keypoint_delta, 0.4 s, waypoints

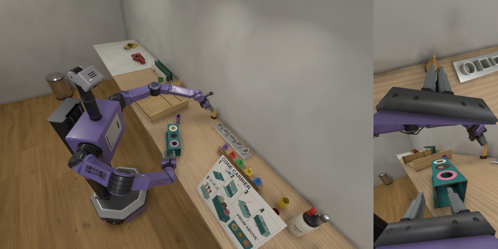R -52 987 690, -6 25 97, 100 -3 7, 56. L 286 955 1143, 69 72 10, 14 0 -99, 9. Base. Camera 1065, 5 71 70, 100 -7 0

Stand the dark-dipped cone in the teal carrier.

R500500500 L486528472532480507483480590 B500500500
